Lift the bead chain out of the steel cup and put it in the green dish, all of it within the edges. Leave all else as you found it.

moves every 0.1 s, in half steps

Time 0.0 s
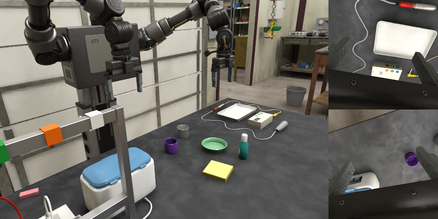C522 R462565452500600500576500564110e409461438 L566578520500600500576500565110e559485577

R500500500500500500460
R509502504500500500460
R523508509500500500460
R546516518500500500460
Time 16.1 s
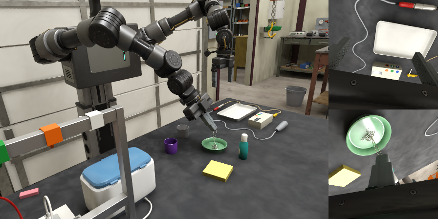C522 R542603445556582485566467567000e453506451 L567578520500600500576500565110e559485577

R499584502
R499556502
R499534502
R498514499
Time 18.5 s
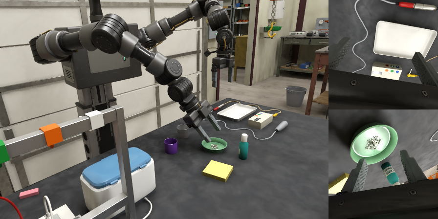C522 R543604445556582485566467567059e454511452 L567578520500600500576500565110e558485577

R500392500
R499394502
R500416500
R500442500
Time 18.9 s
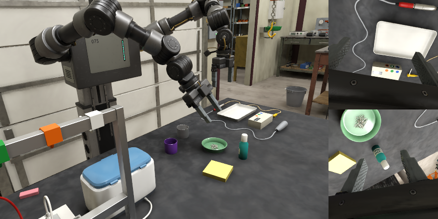C522 R542587445556582485566467567059e451496453 L566578520500600500576500565110e558485577

R500472500
hold
hold
hold
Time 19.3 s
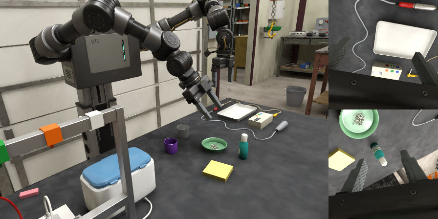C522 R542583445556582485566467567059e450493453 L567578520500600500576500565110e558485577

R500500500
hold
hold
hold
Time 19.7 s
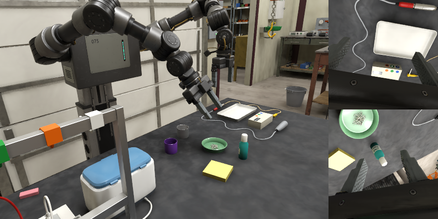C522 R543583445556582485566467567059e450493453 L566578520500600500576500565110e558485577

hold
hold
hold
hold
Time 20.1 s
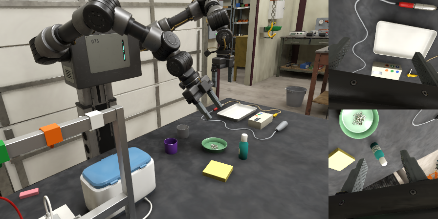C522 R543583445556582485566467567059e450493453 L566578520500600500576500565110e558485577

done
